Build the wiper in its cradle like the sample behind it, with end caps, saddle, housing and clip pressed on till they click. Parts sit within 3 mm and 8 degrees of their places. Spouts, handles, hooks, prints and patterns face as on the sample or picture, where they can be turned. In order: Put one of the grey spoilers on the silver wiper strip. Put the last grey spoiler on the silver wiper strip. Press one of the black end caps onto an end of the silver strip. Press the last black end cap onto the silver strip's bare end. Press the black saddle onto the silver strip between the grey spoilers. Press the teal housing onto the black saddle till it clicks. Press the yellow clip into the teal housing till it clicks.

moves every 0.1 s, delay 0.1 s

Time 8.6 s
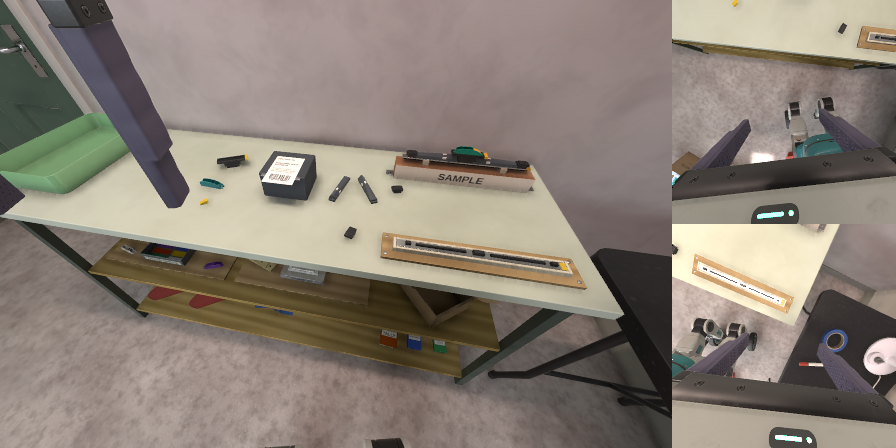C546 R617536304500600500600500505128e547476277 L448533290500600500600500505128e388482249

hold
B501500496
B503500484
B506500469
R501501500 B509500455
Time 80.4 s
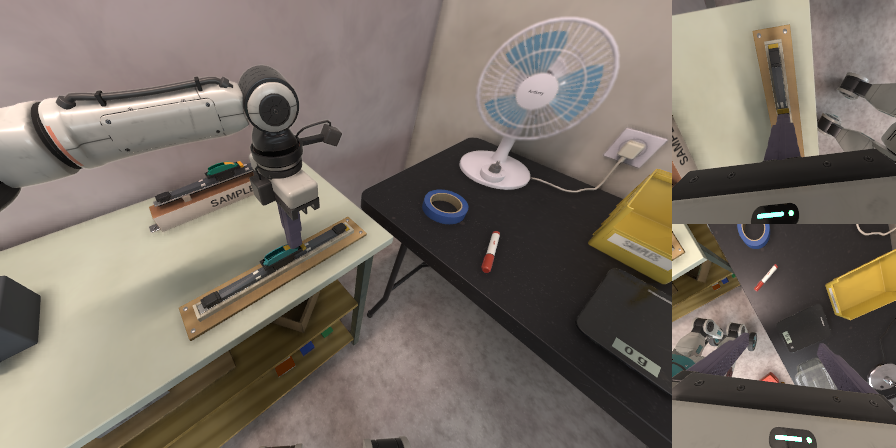C546 R617536304500600500600500505128e547476278 L479594329500600500560500420000e412529295

L500488501501500499540
L500478500501500499540
L500469500500500500540
L500462500500500500540
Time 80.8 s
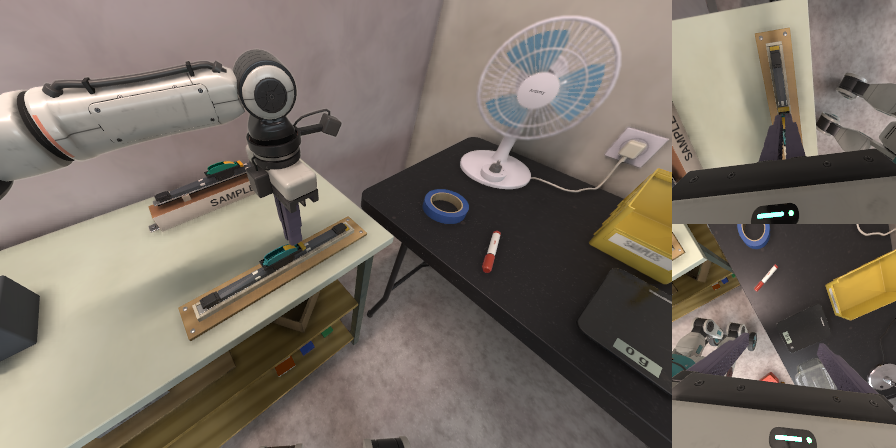C546 R617536304500600500600500505128e547476278 L479589329500600500560500420017e412526294

L501458500500500500522e505477498
L500458500e507476498
L500464500
L500473500
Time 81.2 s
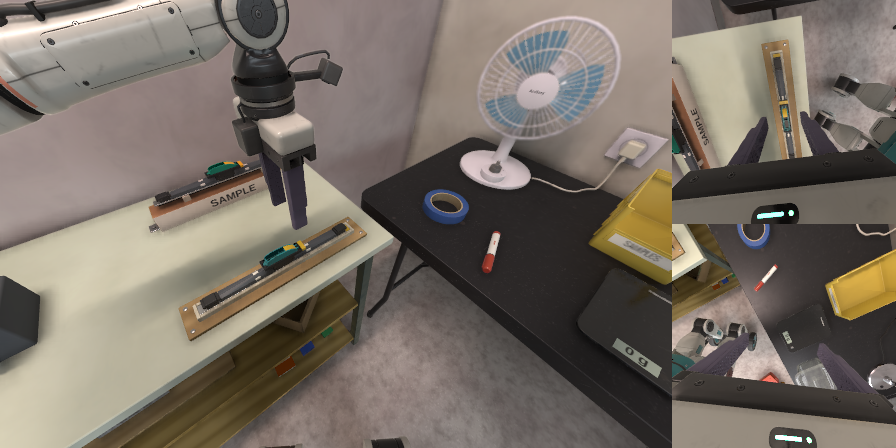C546 R617536304500600500600500505128e547476278 L479571329500600500560500420060e414518293

L500482500
L500490500
hold
hold
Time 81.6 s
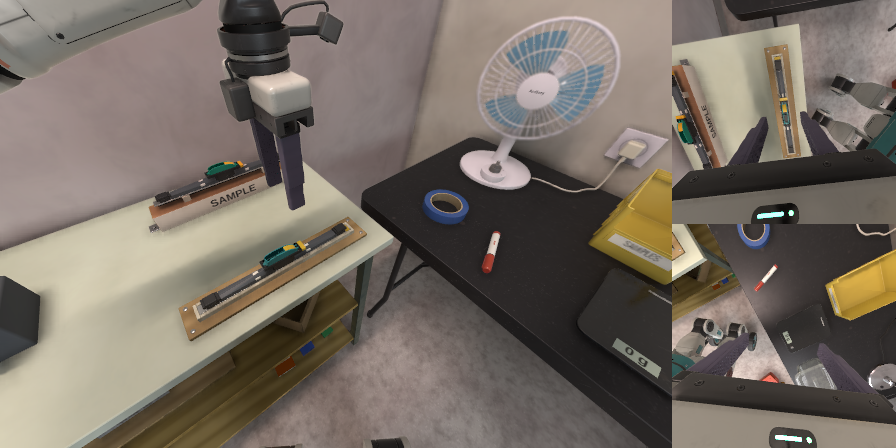C546 R617536304500600500600500505128e547476278 L479562329500600500560500420060e415514293

hold
hold
hold
L500500500
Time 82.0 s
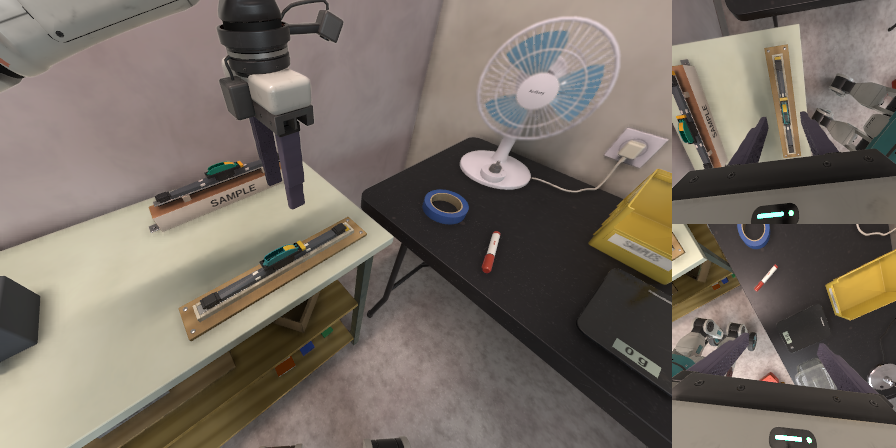C546 R617536304500600500600500505128e547476278 L479562329500600500560500420060e415513293

hold
hold
hold
hold
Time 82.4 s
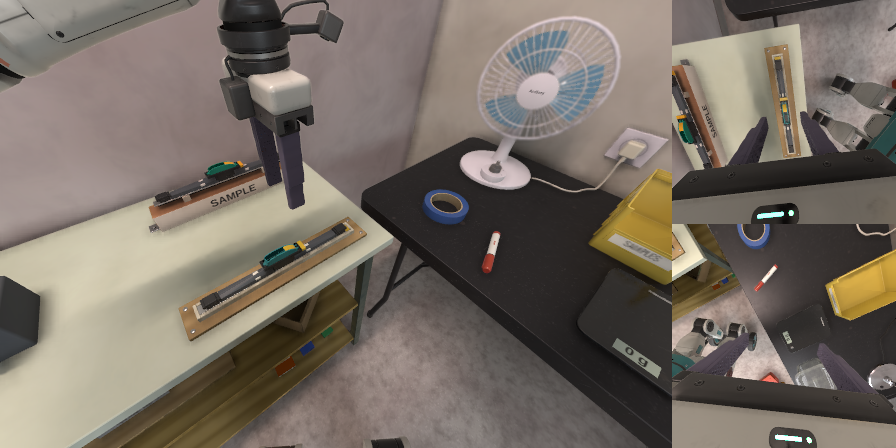C546 R617536304500600500600500505128e547476278 L479562329500600500560500420060e415514293

done
